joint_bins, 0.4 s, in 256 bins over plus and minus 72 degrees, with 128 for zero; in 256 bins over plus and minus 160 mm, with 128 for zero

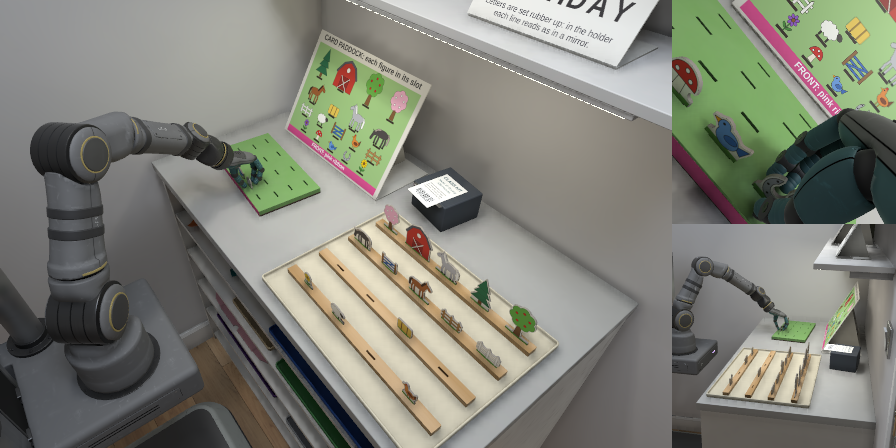R joints -52 21 -16 104 -45 27 73, 493 267 31, 9 0 -100, 99 4 9, 14, tips 12 26 104, 17 53 105, 3 53 105. Torso joints 455. Base. Camera 110 -638 769, 43 59 -68, 80 -59 -1

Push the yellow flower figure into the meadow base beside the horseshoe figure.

130 125 130 126 132 132 122 47 128 128 128 129 128 128 129 127 128 128 128 128 128
